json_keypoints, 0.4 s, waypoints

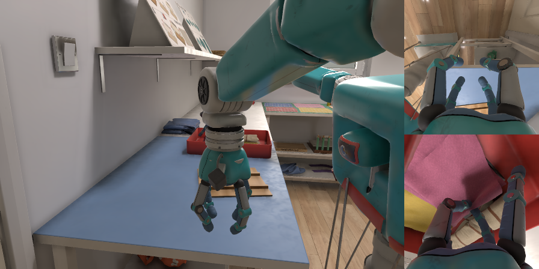R 492 -597 50, 1 0 -100, -6 -100 0, 0, tips 0 -9 121, 84 0 118, 0 5 119, -76 0 122. L 424 224 120, -1 1 -100, 74 67 0, 43, tips 0 29 123, 28 0 123, 0 -28 123, -28 0 123. Base. Camera 405 646 371, 12 -96 -24, -99 -13 0
{"right": {"points": [490.4, -597.5, 169.8, 492.6, -587.3, 49.8, 491.5, -607.2, 49.8], "thumb": [0.0, -8.7, 120.5], "index": [83.5, 0.0, 118.5], "middle": [0.0, 4.7, 118.8], "ring": [-75.7, 0.0, 122.1]}, "left": {"points": [424.5, 223.6, 239.9, 447.1, 245.7, 119.9, 400.3, 203.2, 120.0], "thumb": [0.0, 28.6, 123.0], "index": [28.3, 0.0, 122.8], "middle": [0.0, -28.1, 122.9], "ring": [-28.1, 0.0, 122.8]}, "base": [0.0, 0.0, 0.000]}

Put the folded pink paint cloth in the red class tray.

{"right": {"points": [490.0, -606.9, 162.4, 492.1, -596.6, 42.5, 491.0, -616.6, 42.4], "thumb": [0.0, 7.0, 109.9], "index": [84.0, 0.0, 117.8], "middle": [0.0, -16.5, 102.4], "ring": [-75.6, 0.0, 122.2]}, "left": {"points": [424.5, 223.8, 239.9, 447.4, 246.1, 119.9, 400.0, 203.0, 119.9], "thumb": [0.0, 29.1, 123.2], "index": [28.3, 0.0, 122.7], "middle": [0.0, -29.2, 122.8], "ring": [-28.4, 0.0, 122.9]}, "base": [0.1, 0.0, 0.000]}
